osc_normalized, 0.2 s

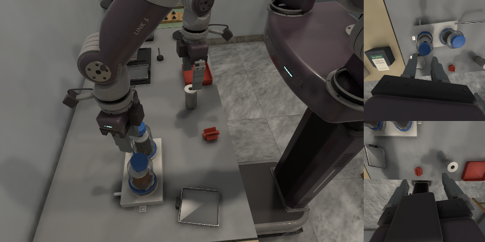R 378 -49 274, 7 2 -100, 20 -98 0, 88. L 551 179 281, 3 -1 -100, -30 -95 0, 36. Base. Camera 431 506 709, -1 -65 -76, -100 8 -5

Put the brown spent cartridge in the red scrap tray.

[0.000, 0.000, 0.000, 0.000, 0.000, 0.000, -0.87, -0.037, 0.007, -0.244, -0.034, -0.070, 0.000, -0.49, 0.000, 0.000, 0.000]
